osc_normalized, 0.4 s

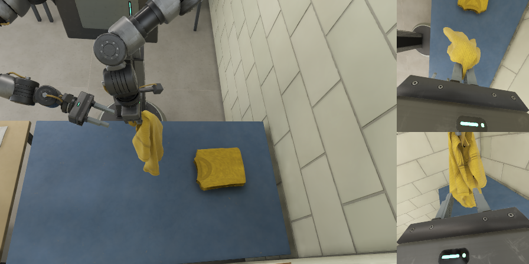R 476 -2 1188, 28 94 -20, 96 -29 -1, 46. L 537 115 1294, 0 18 -98, 100 0 0, 6. Base. Camera 976 158 2075, -44 17 -88, 7 99 15

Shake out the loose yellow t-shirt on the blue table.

[0.112, 0.217, 0.089, 0.055, -0.017, 0.094, 0.29, 0.000, 0.000, 0.000, 0.000, 0.000, 0.000, 0.87, 0.000, 0.000, 0.000]
